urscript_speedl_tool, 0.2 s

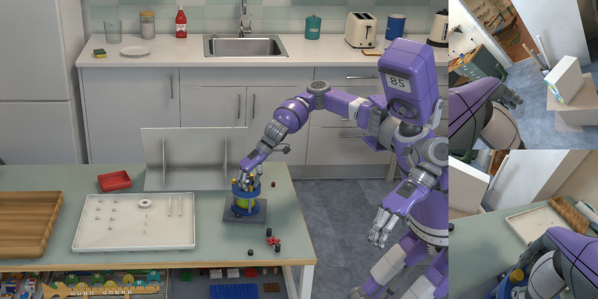R 111 1027 1664, 0 100 0, -91 0 -42, 23, tips 15 28 124, 24 66 125, 6 66 125, -10 40 66. L 413 772 1052, 0 100 0, 83 0 56, 96, tips 15 12 123, 21 -106 124, 4 -106 125, -13 -107 122. Base. Camera 1169, 1 47 88, 100 -2 0

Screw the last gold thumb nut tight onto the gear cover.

speedl(in_tool([0.033, -0.005, 0.002, 0.00, 0.01, -0.10]), a=5) # right
rq_move(196) # right
set_thumb([0.000, 0.000, 0.000]) # right
set_index([0.000, 0.000, 0.000]) # right
set_middle([-0.005, 0.009, 0.002]) # right
set_ring([0.000, 0.000, 0.000]) # right
speedl(in_tool([0.000, 0.000, 0.000, 0.00, 0.00, 0.00]), a=5) # left
rq_move(0) # left
set_thumb([0.000, 0.000, 0.000]) # left
set_index([0.000, 0.000, 0.000]) # left
set_middle([0.000, 0.000, 0.000]) # left
set_ring([0.000, 0.000, 0.000]) # left
set_base([0.000, -0.001, 0.00])
